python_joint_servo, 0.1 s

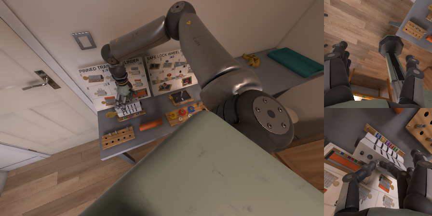R joints 105 28 -121 91 -65 13 42, 573 -175 140, 0 2 -100, -34 94 2, 5, tips 0 -13 144, 23 78 145, 0 10 146, -23 78 145. L joints 160 42 -142 110 -80 44 -131, 454 322 430, 0 0 -100, 0 -100 0, 126, tips 0 76 145, 23 -74 147, 0 -74 147, -23 -74 147. Torso joints 773. Base. Head -41 56. Camera 109 -46 688, 42 -37 -83, -66 -75 0
right.servo_j([1.831, 0.486, -2.108, 1.584, -1.134, 0.228, 0.739])
right.gripper.move(0.005)
right.move_thumb(0.000, -0.013, 0.144)
right.move_index(0.023, 0.078, 0.145)
right.move_middle(0.000, 0.010, 0.146)
right.move_ring(-0.023, 0.078, 0.145)
left.servo_j([2.800, 0.739, -2.480, 1.927, -1.396, 0.768, -2.290])
left.gripper.move(0.126)
left.move_thumb(0.000, 0.076, 0.145)
left.move_index(0.023, -0.074, 0.147)
left.move_middle(0.000, -0.074, 0.147)
left.move_ring(-0.023, -0.074, 0.147)
torso.move(0.773)
base.move(0.000, 0.000, 0.000)
head.move(-0.722, 0.972)

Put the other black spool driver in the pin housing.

right.servo_j([1.831, 0.488, -2.108, 1.586, -1.134, 0.227, 0.740])
right.gripper.move(0.000)
right.move_thumb(0.000, -0.009, 0.143)
right.move_middle(0.000, 0.002, 0.143)
right.move_ring(-0.023, 0.079, 0.145)
